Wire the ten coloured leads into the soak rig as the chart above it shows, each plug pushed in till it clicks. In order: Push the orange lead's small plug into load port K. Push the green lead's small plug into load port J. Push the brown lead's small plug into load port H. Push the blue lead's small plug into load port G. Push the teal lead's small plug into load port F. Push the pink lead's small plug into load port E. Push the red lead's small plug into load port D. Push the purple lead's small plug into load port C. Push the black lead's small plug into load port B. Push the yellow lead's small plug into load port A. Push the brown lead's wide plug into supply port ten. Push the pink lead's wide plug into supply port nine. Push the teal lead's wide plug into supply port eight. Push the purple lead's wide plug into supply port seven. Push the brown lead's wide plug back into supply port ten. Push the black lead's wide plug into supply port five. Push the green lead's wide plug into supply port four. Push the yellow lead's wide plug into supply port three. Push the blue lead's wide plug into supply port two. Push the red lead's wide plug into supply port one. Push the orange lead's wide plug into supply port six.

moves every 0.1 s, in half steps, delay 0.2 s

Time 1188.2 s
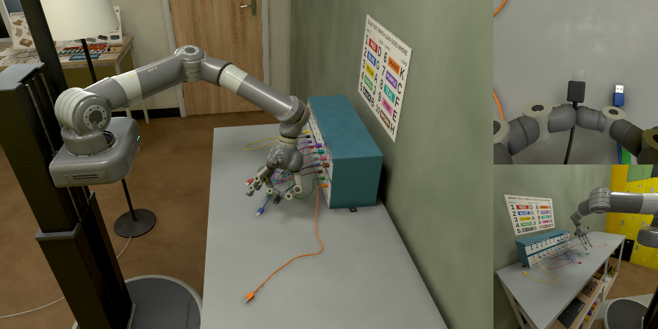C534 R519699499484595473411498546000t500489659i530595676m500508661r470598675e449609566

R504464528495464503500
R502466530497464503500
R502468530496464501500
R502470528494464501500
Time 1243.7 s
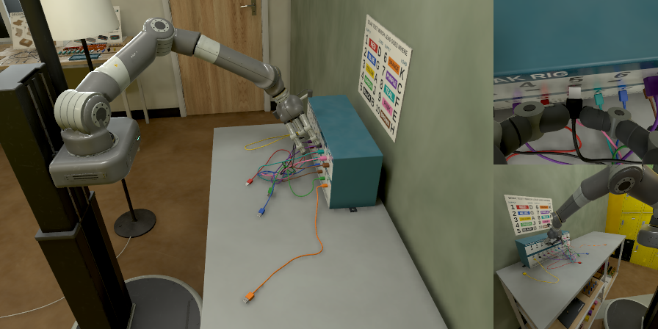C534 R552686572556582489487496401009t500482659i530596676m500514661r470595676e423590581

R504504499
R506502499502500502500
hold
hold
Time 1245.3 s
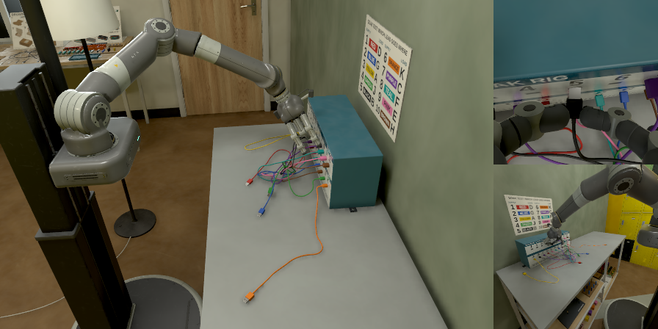C534 R553686573556582490486497401009t500482659i530597675m500514661r470595676e423590581

hold
hold
hold
R504500501502498498500
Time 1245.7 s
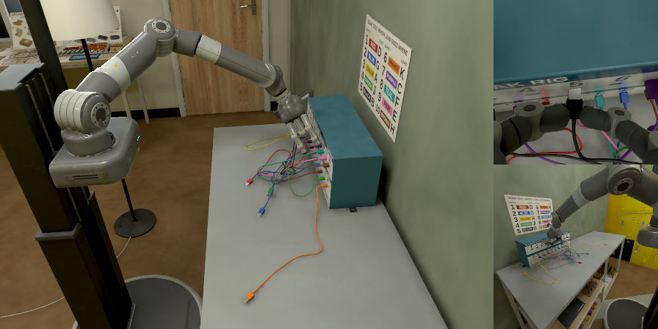C534 R553686573556582490486497401009t500482659i530597675m500514661r470595676e424590581

R506498501501498496500t500505497m500491495
R506496501501498494500
hold
R504496499499498496500
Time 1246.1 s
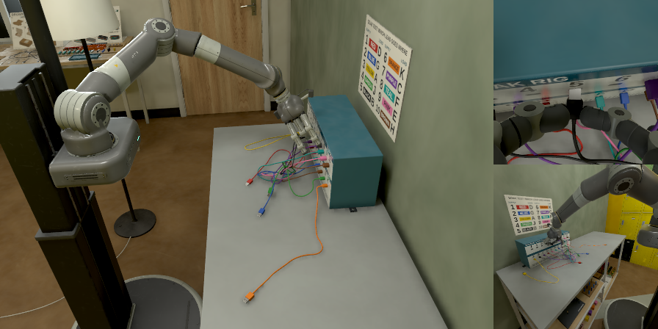C534 R553686573557582490486497401009t500482659i530597675m500514661r470595676e423590581

R504496499499500496500
R502498502m500492495
hold
Rm500492496
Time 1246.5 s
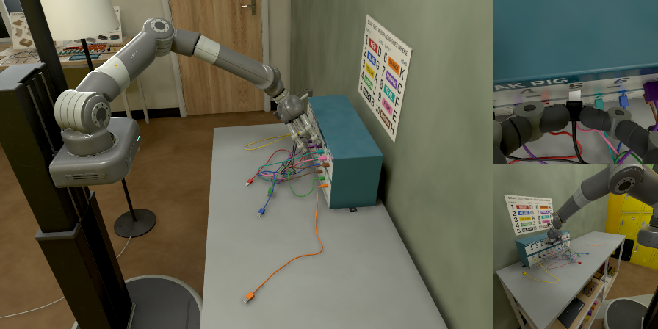C534 R553686572559580489486497401009t500482659i530596676m500514661r470595676e422590582

hold
hold
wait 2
R500500500
R498502500t500504498i500501500m500493496r500501499
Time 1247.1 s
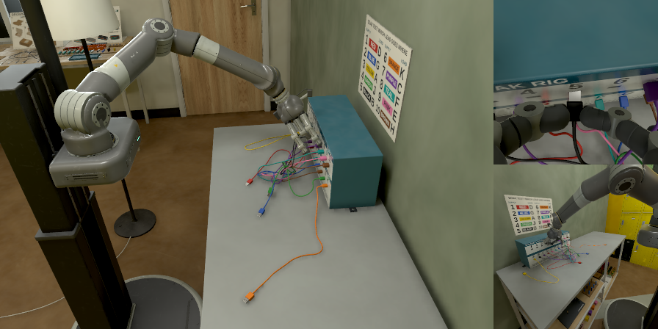C534 R554685573559580489486497401009t500482658i530596676m500514661r470595676e422590582

Rt500502498i500508496m500496497r500508496
Rt500498499i500509495m500502498r500517491
Rt500495500i500521487m500506499r500521487
Rt500495500m500507500r500516489
Ri500515490r500511491
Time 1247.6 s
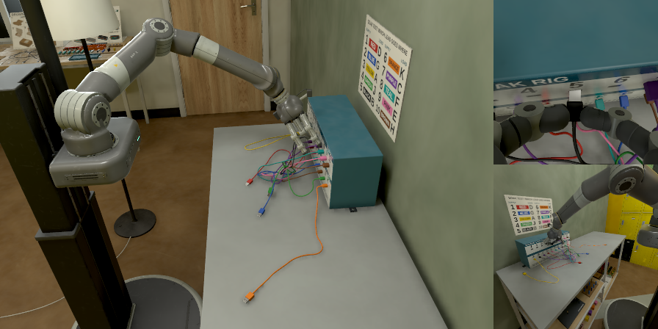C534 R553686573560580490487497401009t500482658i530601673m500514660r470604672e422590582

Ri500510492r500509492
Rr500506495
R498500500500498498500
R488504501494496491500i500503497
